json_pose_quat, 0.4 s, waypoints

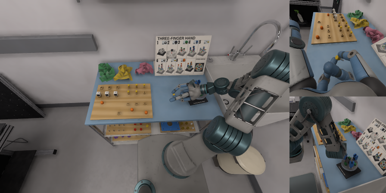R 435 -53 106, 21 81 -55, 68 -52 -51, 83, tips 0 -126 136, 14 0 159, 0 -24 98, -14 0 160. Base. Head -2 57. Camera 11 160 731, 55 -2 -83, -3 -100 0
{"arm": {"position": [0.435, -0.053, 0.106], "rotation": [0.395, -0.833, -0.286, -0.263], "gripper": 0.083, "thumb": [0.000, -0.126, 0.136], "index": [0.014, 0.000, 0.159], "middle": [0.000, -0.024, 0.098], "ring": [-0.014, 0.000, 0.160]}, "base": [0.000, 0.000, 0.000], "head": [-0.033, 0.987]}

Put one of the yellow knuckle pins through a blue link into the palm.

{"arm": {"position": [0.399, -0.158, 0.106], "rotation": [0.204, -0.819, -0.415, -0.341], "index": [0.002, 0.000, 0.154], "middle": [0.000, -0.023, 0.099], "ring": [-0.002, 0.000, 0.154]}, "base": [-0.001, 0.000, 0.000], "head": [-0.036, 0.985]}
